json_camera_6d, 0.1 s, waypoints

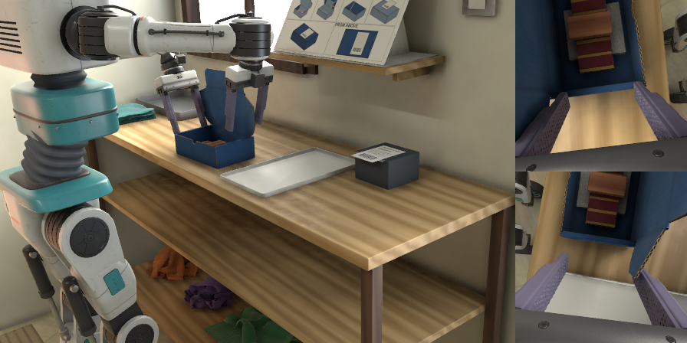R -37 -135 1665, -11 85 51, 78 -24 58, 90. L -210 -142 1874, 28 96 5, -77 25 -58, 90. Base. Camera 1350, -6 -94 -33
{"right": {"position": [-0.037, -0.135, 1.665], "rotation": [-0.620, -0.459, 0.636, 0.776, -0.244, 0.581], "gripper": 0.090}, "left": {"position": [-0.210, -0.142, 1.874], "rotation": [0.567, -0.128, -0.814, -0.774, 0.255, -0.579], "gripper": 0.090}, "base": [0.000, 0.000, 0.000]}

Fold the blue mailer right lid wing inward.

{"right": {"position": [-0.087, -0.127, 1.679], "rotation": [-0.621, -0.460, 0.635, 0.782, -0.306, 0.544], "gripper": 0.090}, "left": {"position": [-0.212, -0.125, 1.880], "rotation": [0.575, -0.114, -0.810, -0.771, 0.257, -0.583], "gripper": 0.090}, "base": [0.000, 0.000, -0.001]}
